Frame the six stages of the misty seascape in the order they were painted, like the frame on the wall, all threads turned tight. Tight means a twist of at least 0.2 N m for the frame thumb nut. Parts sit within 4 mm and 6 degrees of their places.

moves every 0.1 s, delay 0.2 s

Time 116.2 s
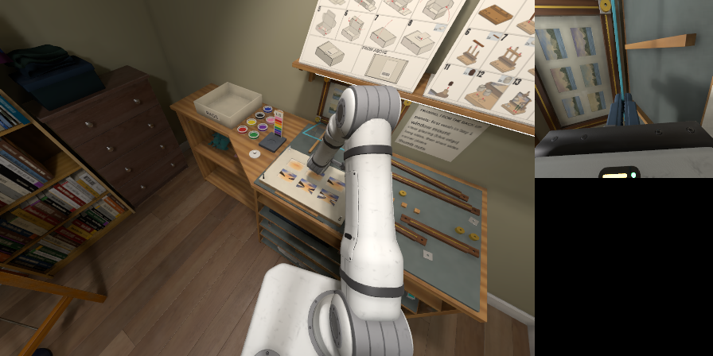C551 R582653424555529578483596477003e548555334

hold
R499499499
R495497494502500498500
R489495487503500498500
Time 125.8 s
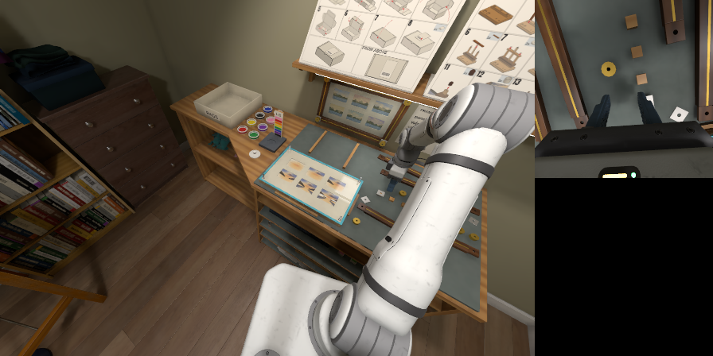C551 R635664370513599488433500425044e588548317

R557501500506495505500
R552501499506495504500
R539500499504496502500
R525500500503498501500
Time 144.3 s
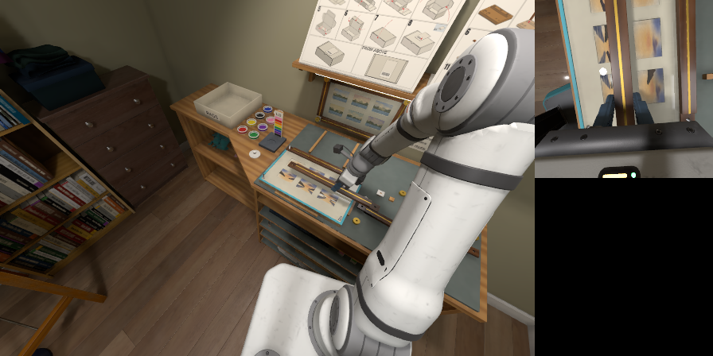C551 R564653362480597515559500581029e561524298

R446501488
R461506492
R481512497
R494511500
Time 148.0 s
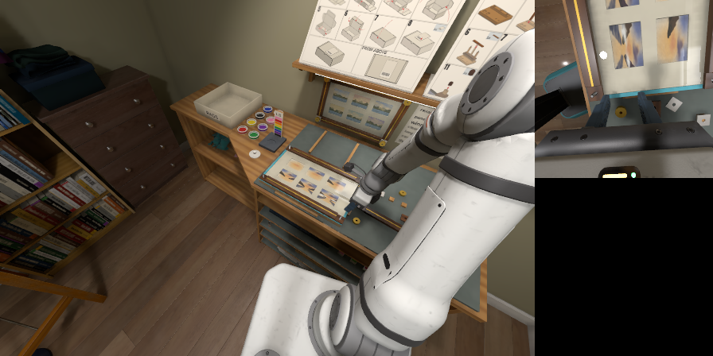C551 R581658343490599507560501580044e565523293

R562503483496502495500
R553506485497501496500
R533512491498500497500
R514515496
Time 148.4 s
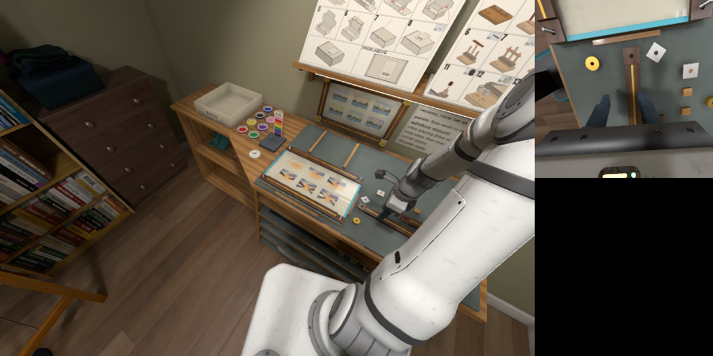C551 R609659335498600501562500578044e576525292

hold
R501503500
hold
R500500500
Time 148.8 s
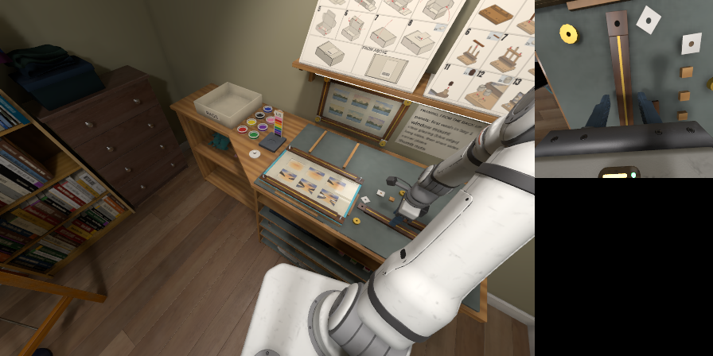C551 R618664332500600500562500578044e582529293

R500501500
R499506500
R499512500
R500515500
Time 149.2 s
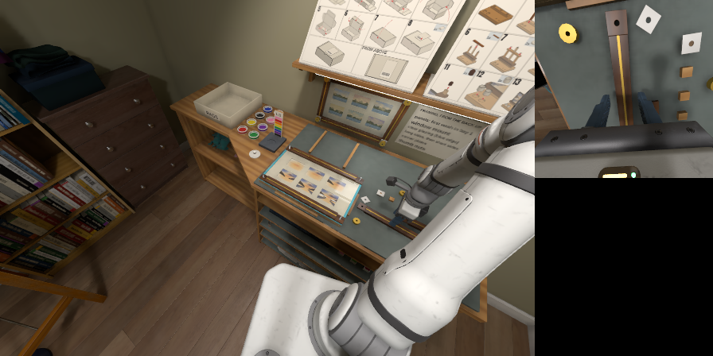C551 R618664332500600500562500578044e583529294

R500514500
R500512500
R500510500
hold
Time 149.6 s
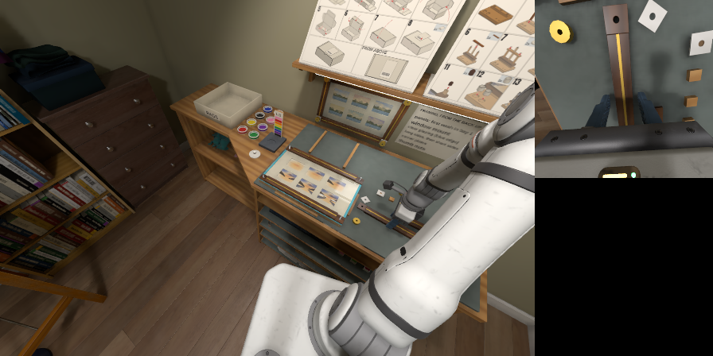C551 R618670332500600500562500578044e586532297

R500501500
R500499500500500500477
hold
R500500500
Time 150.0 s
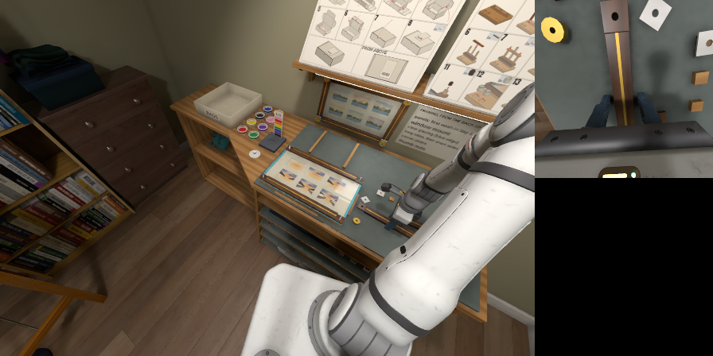C551 R618673332500600500562500578044e587533299

hold
hold
hold
hold
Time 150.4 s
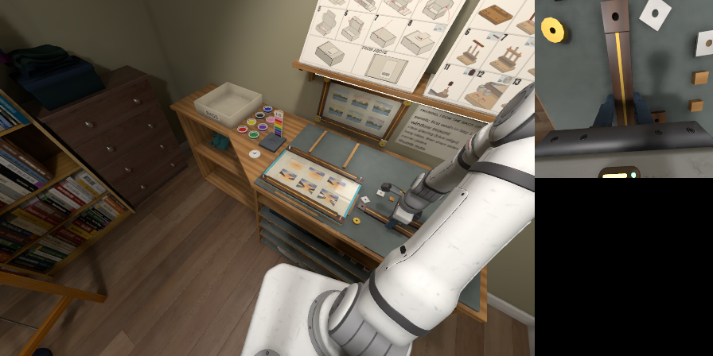C551 R618673333500600500562500578029e587533299

R500500500500500500490
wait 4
R500492500
R498483501501498500500
R488475508500489500500
R478473515500478500500
R473479520500466500500
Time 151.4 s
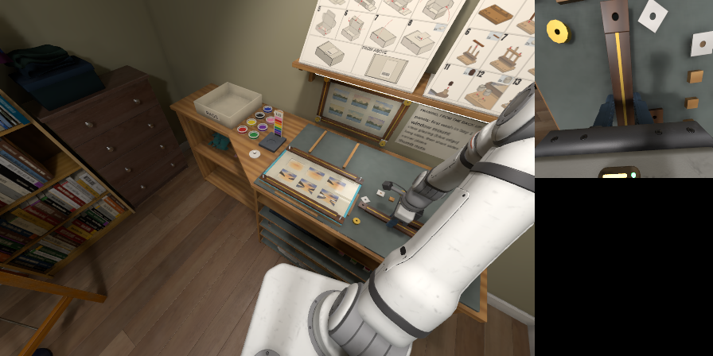C551 R617669333500600500561500579029e585531296

R471487520500456500500
R471491521500452500500
R470491521500452500500
R470490521500452501500
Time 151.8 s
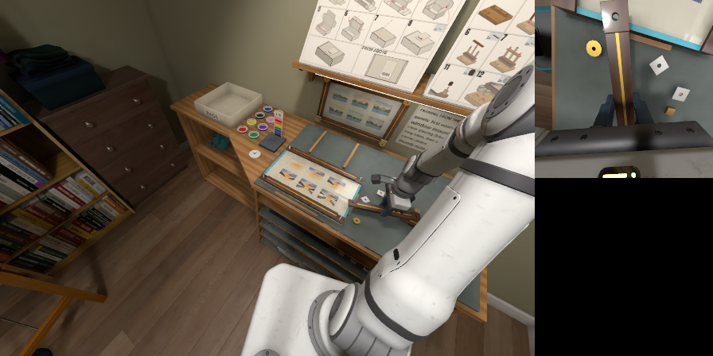C551 R606660341501600500517500599029e575527295

R470491521500452501500
R470492521500455500500
R471494520500460500500
R480503514500475500500
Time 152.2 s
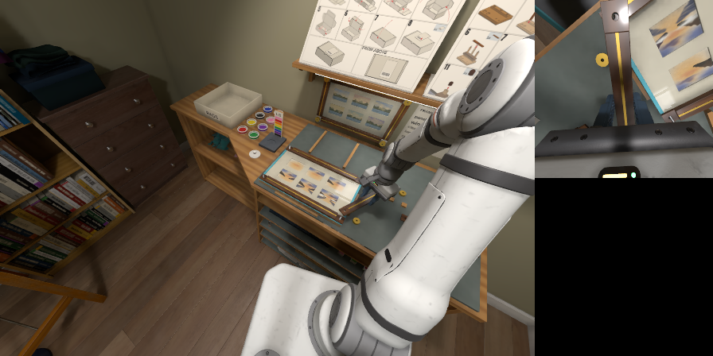C551 R593656350500600500446500584029e568525297

R491511507500491500500
R498509502
hold
hold
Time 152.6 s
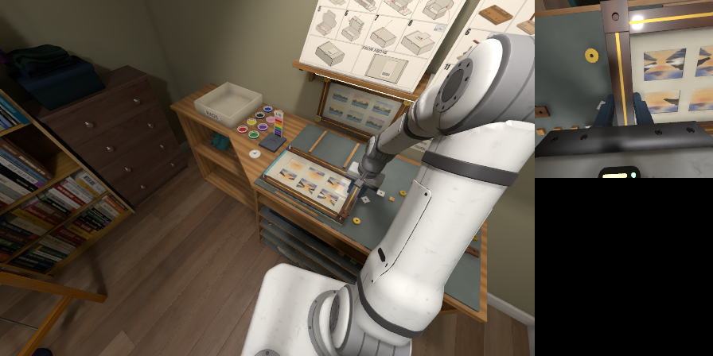C551 R584657356501600499418501557029e564527301

R500500500
hold
hold
R500501500
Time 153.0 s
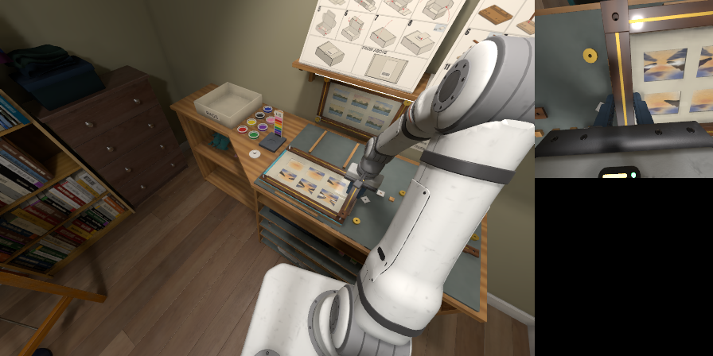C551 R584658356501600500418501558029e564527302

R500504499500500501500
R500505499
R500505500
R500505500
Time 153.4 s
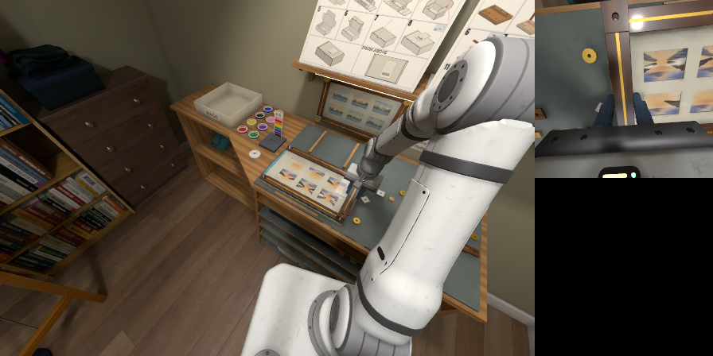C551 R584659356500600500418500558029e564527302

R500507500
R501509500
R501511500
R501510499
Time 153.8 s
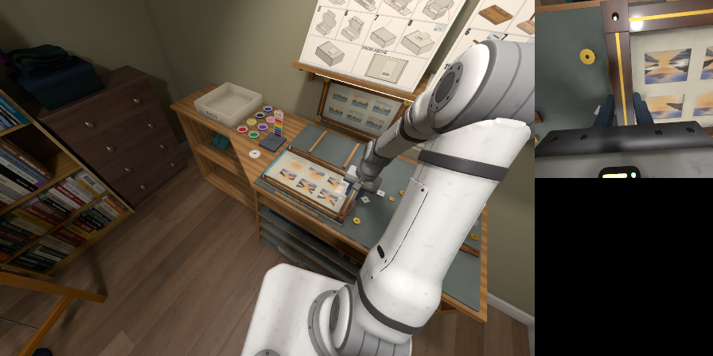C551 R584662356500600500418500558029e565529304

R500507499
R500503500
R500501500
hold
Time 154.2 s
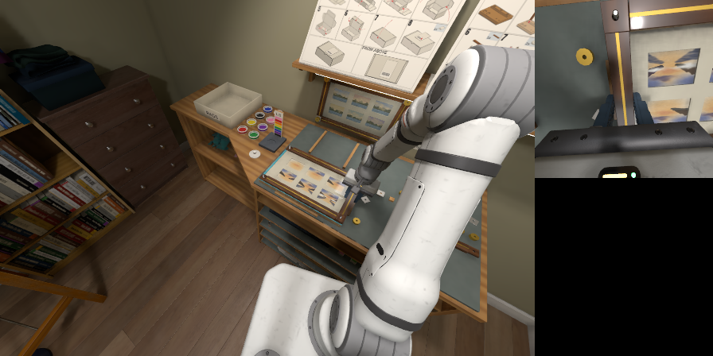C551 R585666356500600500418500557029e566531307

hold
R500500500500500500510
R500500500500500500507
hold
hold
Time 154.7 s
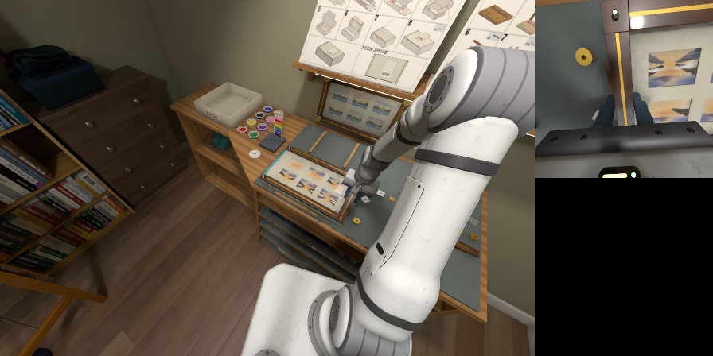C551 R585666356500600500418500558031e566531307

R500495500
R500486499
R510481494500503500508
R528480486500508500500
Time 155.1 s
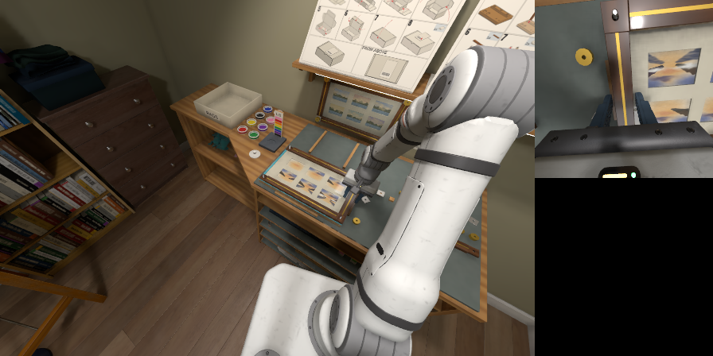C551 R585665356500600500418500558036e566530306

R544486479500519500500
R552494475500531500500
R555500473499539500500
R557502473499541500500
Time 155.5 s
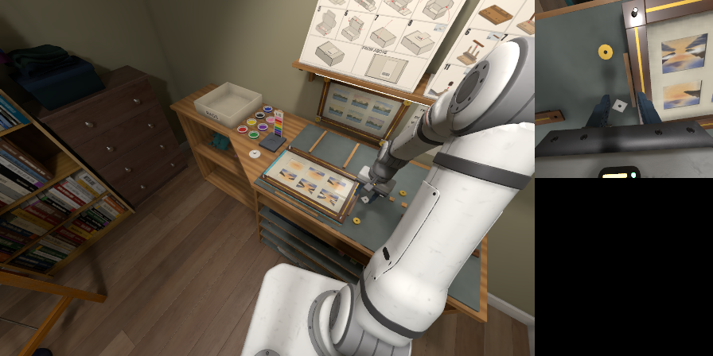C551 R595658351500600500428500569044e569527299

R558502472500542499500
R557502472500542499500
R557502472500542499500
R558503472499542500500
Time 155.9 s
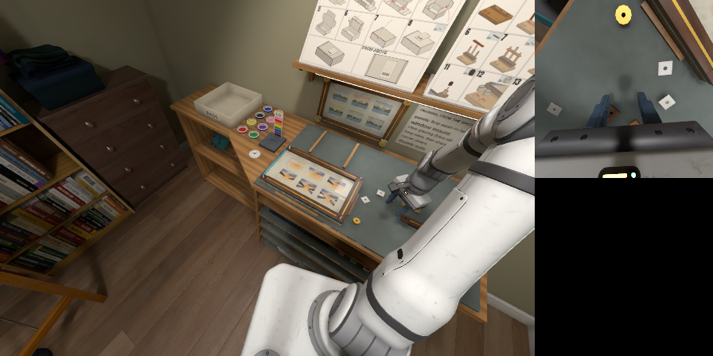C551 R620658339499600500480500598044e581528294

R556503473499538500500
R553504474499531499500
R541507480500521499500
R522513489500510499500
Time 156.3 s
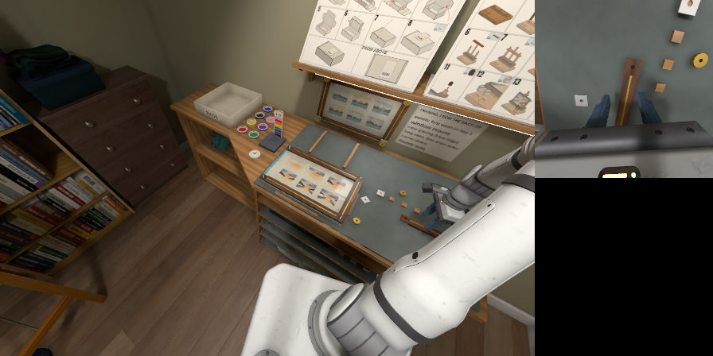C551 R645659326499600500540501592044e594532289

R508513497
R502507500
hold
R500500500500500500500
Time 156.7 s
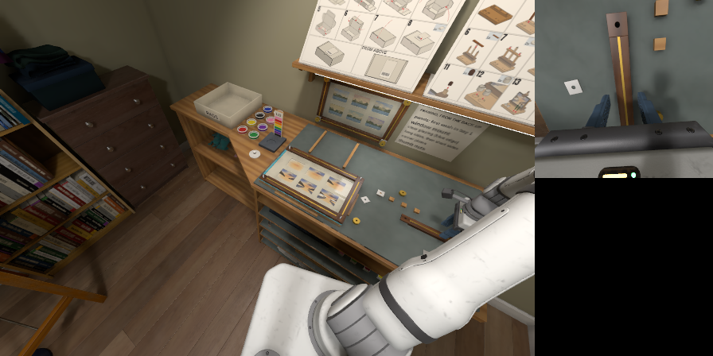C551 R656663321500600500557500582044e602537287

hold
R500502500
R500508500
R500513500
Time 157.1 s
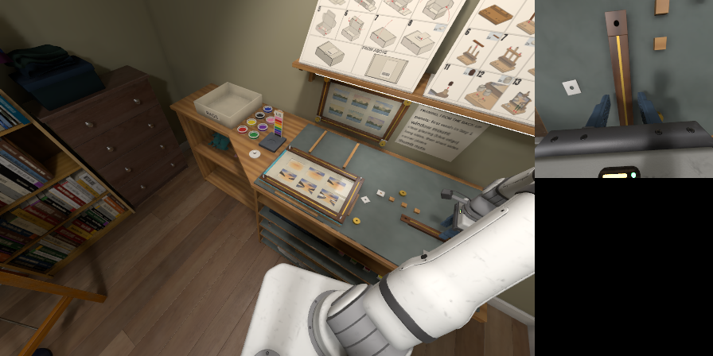C551 R656664321500600500557500582044e603537288

R500515500
R499514500
R500512500
R500508500
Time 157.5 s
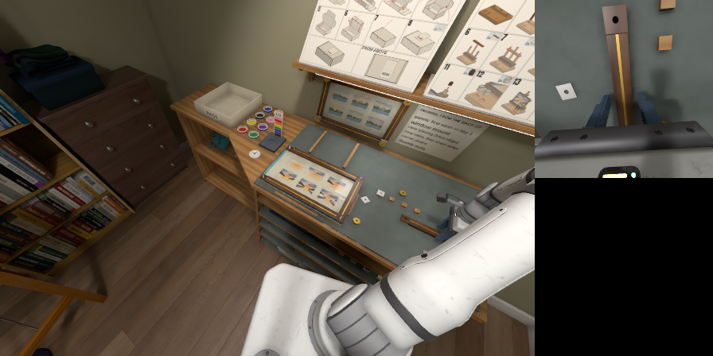C551 R656670321500600499557500582044e605540289

hold
hold
R500500499500500500477
R500500499
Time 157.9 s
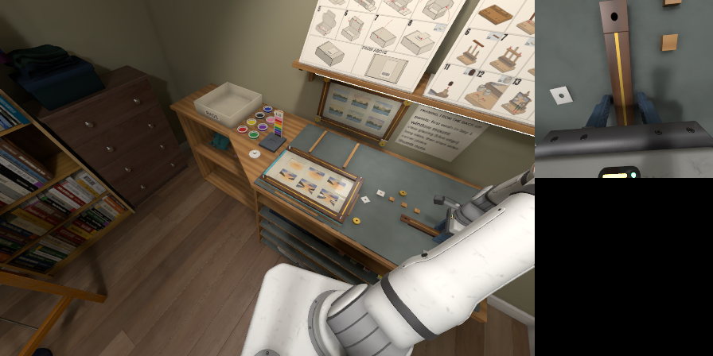C551 R656672321500600500557500582044e607542290

hold
hold
hold
hold
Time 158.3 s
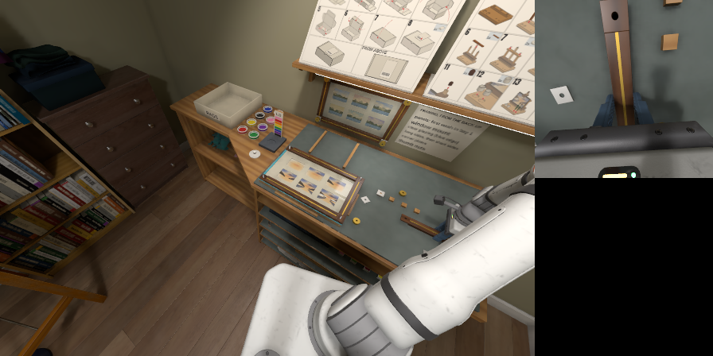C551 R656672320500600499557501582029e607542290

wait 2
R500490501
R496481503
R481477511500498500500
R464479521500496500500
R452485528500492500500
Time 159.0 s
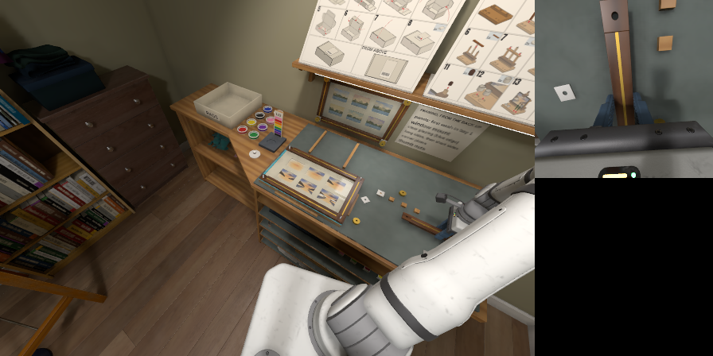C551 R656668321500600500557500582029e604540289

R447492531500487500500
R445496533500483501500
R444496533500481501500
R444496533500480501500
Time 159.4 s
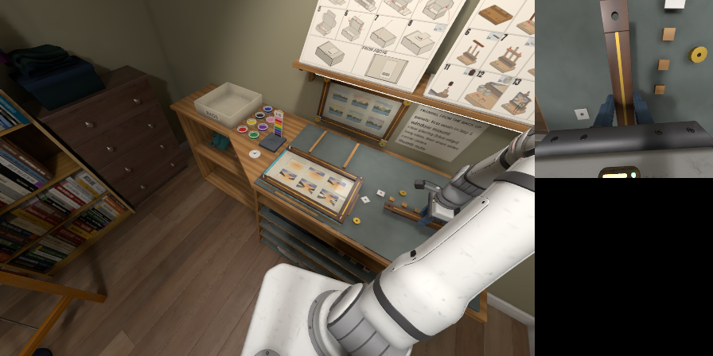C551 R637662332501600499546500589029e591533293

R444496533500480501500
R444496533500480501500
R445496533501479500500
R445496533501479500500
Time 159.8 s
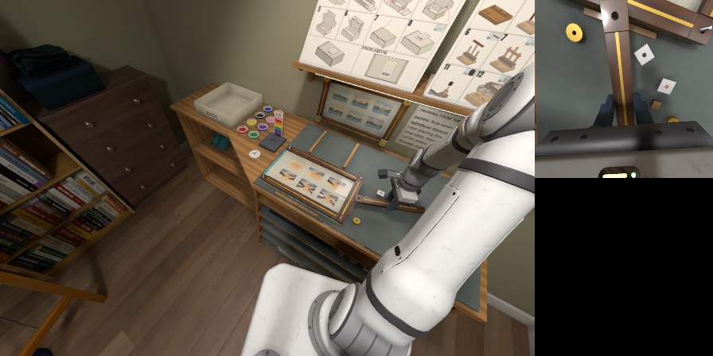C551 R613660347500600499519501598029e579530299

R444496533500479501500
R444496533500480501500
R445497533500480501500
R445496534500479501500
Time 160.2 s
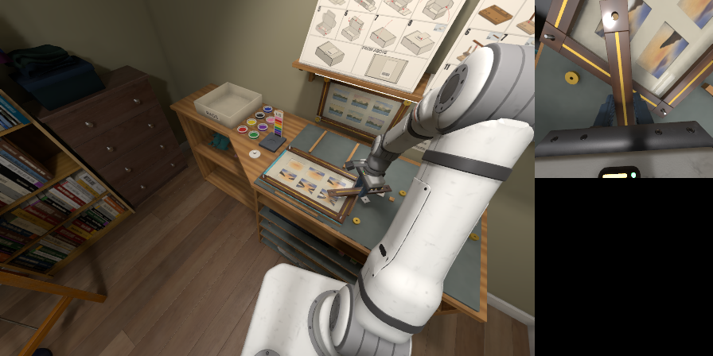C551 R588658361501600499488501599029e566530305

R444496534500479501500
R444496533501480500500
R444496533501480500500
R445496533500480501500
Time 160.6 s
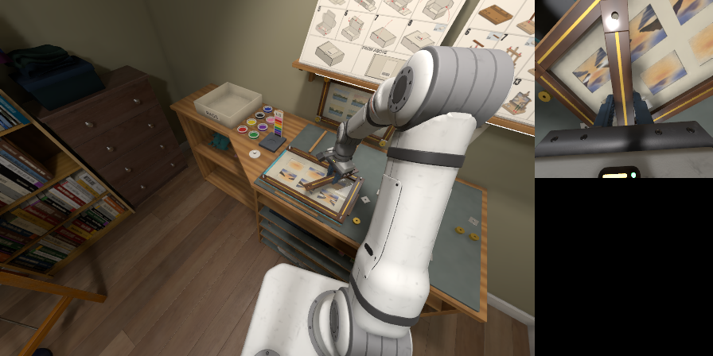C551 R564657376501600499458501591029e555532312

R445497534500480501500
R445497533500481501500
R445496532500482500500
R447496532501487500500
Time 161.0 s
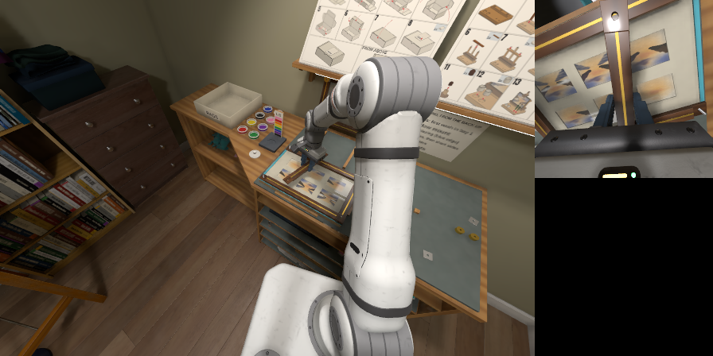C551 R540655391501600500433501574029e543538319

R451499529501492501500
R468507519500496501500
R486513509
R497510503
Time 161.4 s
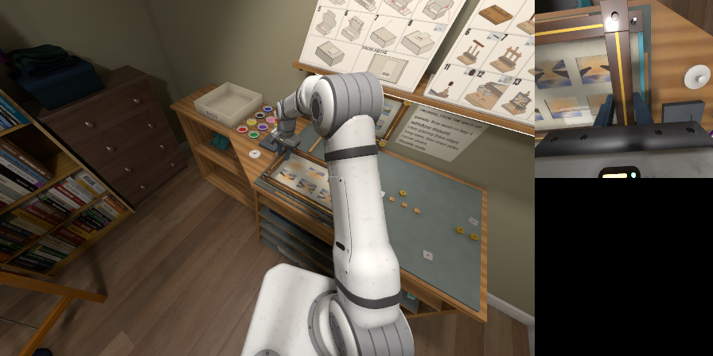C551 R517654404501600500419501559029e532547327

hold
R500500499
hold
hold
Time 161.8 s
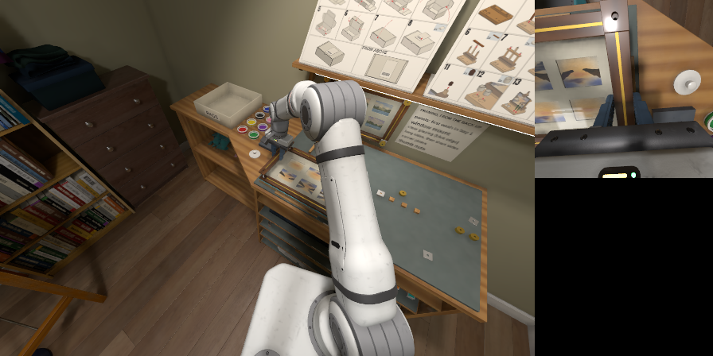C551 R513658407500600500418500558029e530551330

R500502499
R501504499
R501504500
R500504500
R500505500
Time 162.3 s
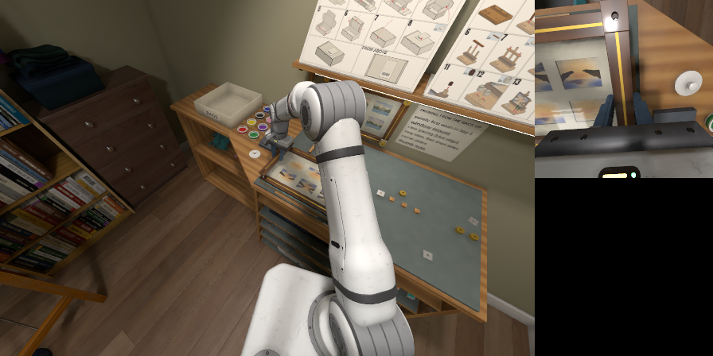C551 R513659407500600500418500558029e530551330

R500507500
R500509500
R499511500
R499510500
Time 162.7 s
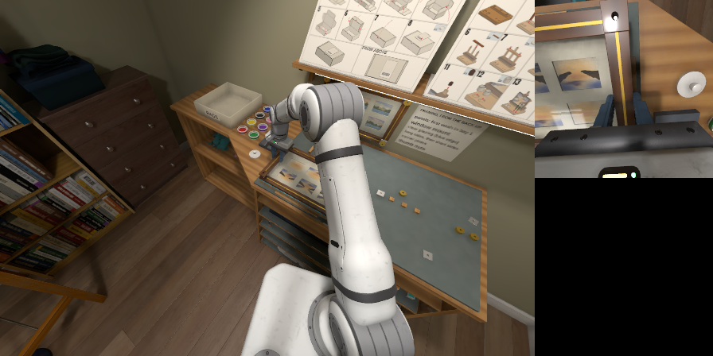C551 R513661407500600500418501558029e529552331

R499507500
R500503500
hold
hold
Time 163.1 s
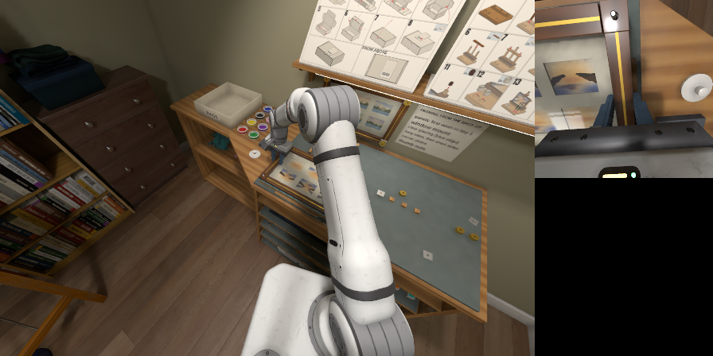C551 R513666407500600500418501558029e529554332

R500500500500500500510
R500500500500500500507
hold
hold
R500498500
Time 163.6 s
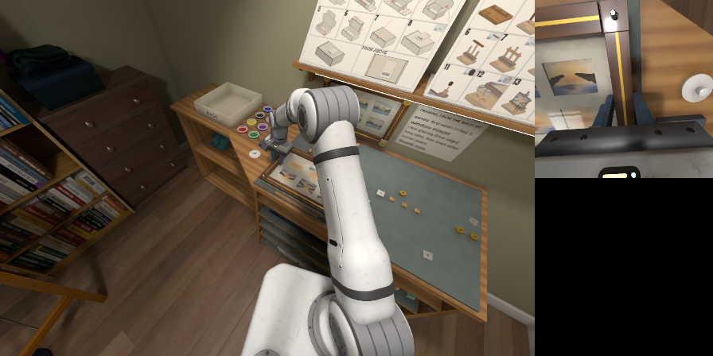C551 R513666407500600500418500558035e529554333

R500491500
R503484498500500500506
R517479491500501500500
R532480483500503500500
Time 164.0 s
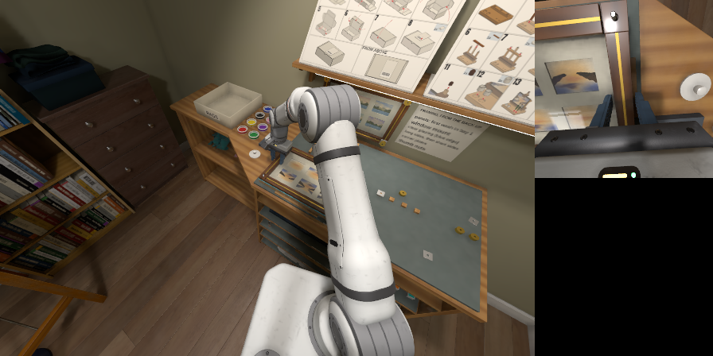C551 R513663407500600500418500558036e529554332

R545487477500506500500
R551496473500510500500
R553501472500512500500
R554501472500513500500
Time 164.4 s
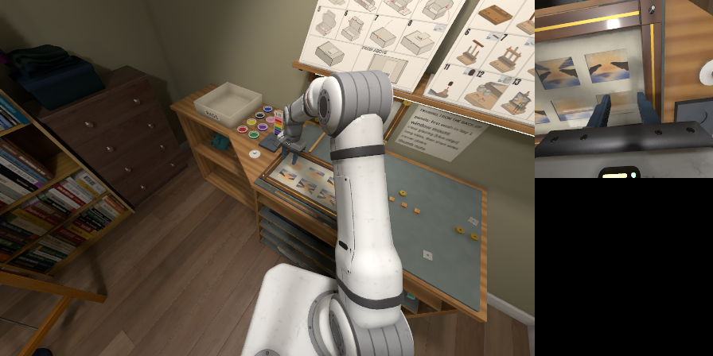C551 R528657399500600500423500563042e536544326

R554500471499513499500
R553500471499513499500
R553500472500513500500
R554500472500513500500
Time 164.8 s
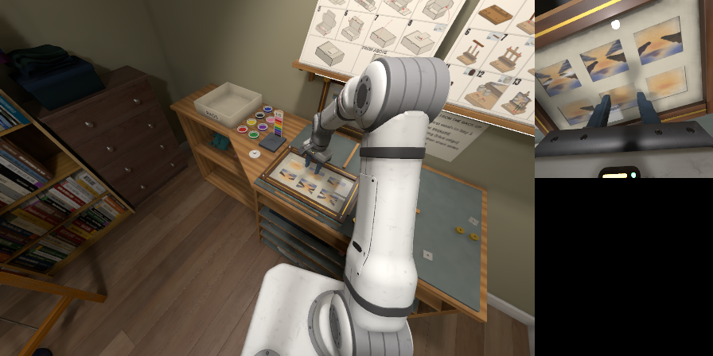C551 R552657386500600500436500577042e547537319

R554500472500513499500
R553500472499513499500
R553500472499513500500
R553501473500512500500
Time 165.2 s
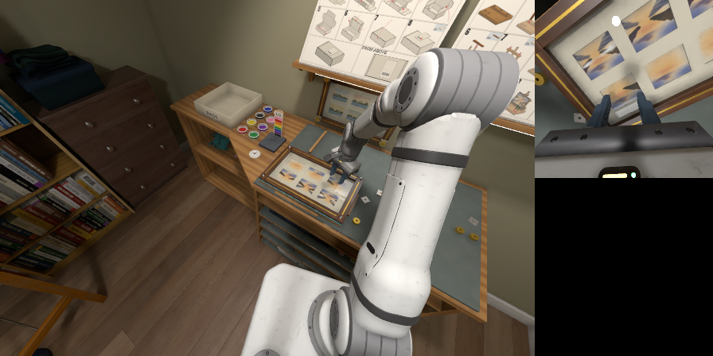C551 R575657374500600500453500588042e559532312

R551502474500510499500
R545503476500507499500
R529509485
R513514493499501499500
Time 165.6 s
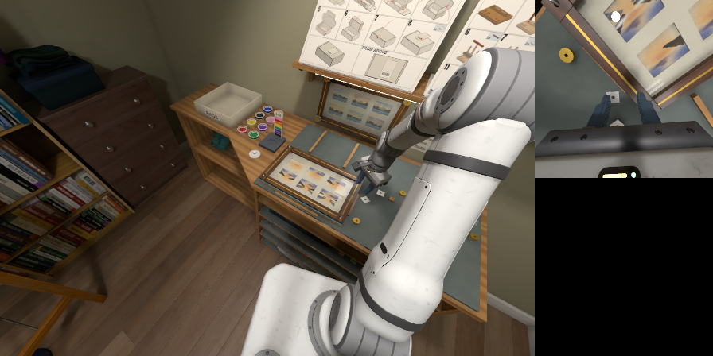C551 R598658362500600500468500595042e570531306

R503510499
hold
hold
R500506500
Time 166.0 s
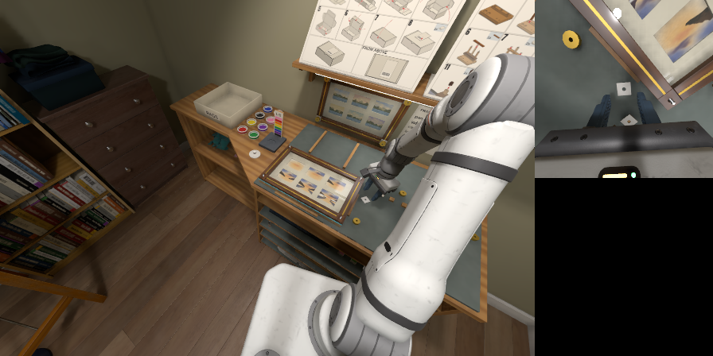C551 R603662359500600499470501596042e575533306

R500513500
R500518500
R500520500
R500517500
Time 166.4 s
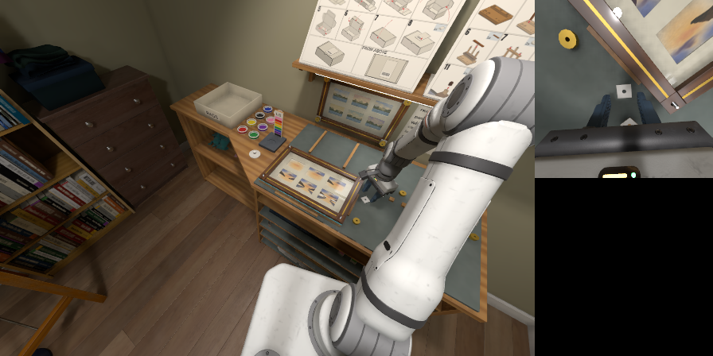C551 R603666359501600499470501596042e576534308

R500512500
R500506500
hold
hold
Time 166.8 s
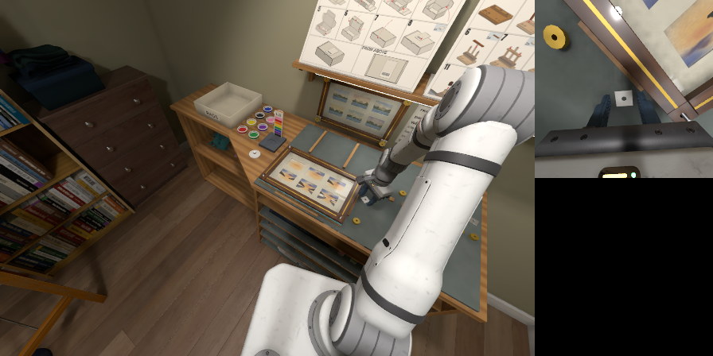C551 R603673359501600499470501595042e578538312

R500500500501500500477
hold
hold
hold
hold
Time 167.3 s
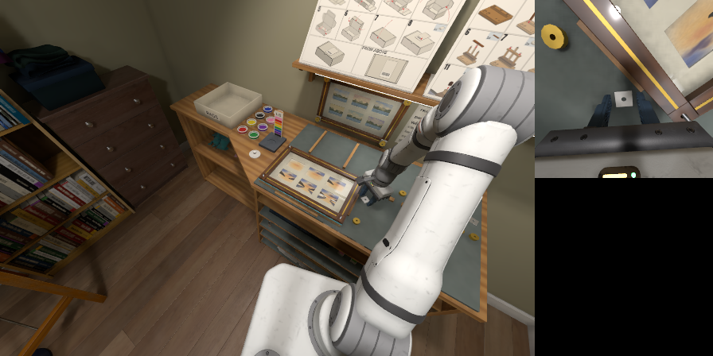C551 R603673359501600500470500595035e578538312

hold
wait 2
R500493500
R500485501
R499472505
